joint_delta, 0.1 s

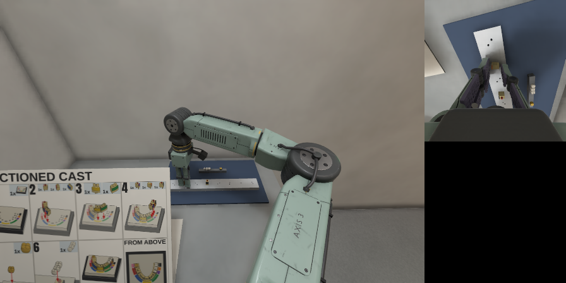R joints 32 102 -84 103 104 -93 -15, 686 176 49, 0 0 -100, 100 -5 0, 23. Torso joints 617. Base. Camera 244 12 518, 83 12 -54, 14 -99 0

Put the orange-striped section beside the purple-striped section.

R500495496503494503501500 B500500500
